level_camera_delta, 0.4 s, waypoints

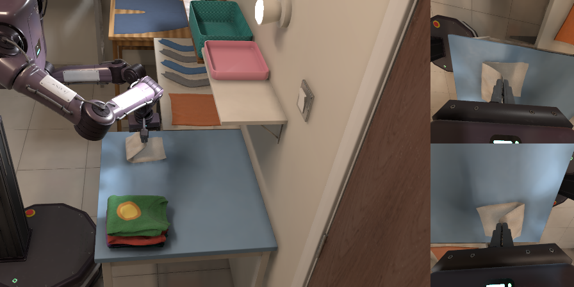R -170 1094 1341, -2 97 22, -98 3 -21, 2. L -201 1102 1453, 9 99 -11, 97 -6 23, 3. Base. Camera 1203, 6 63 77, 100 -9 0

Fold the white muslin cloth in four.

R532522508499497505501 L528520508499500508501 B500500500
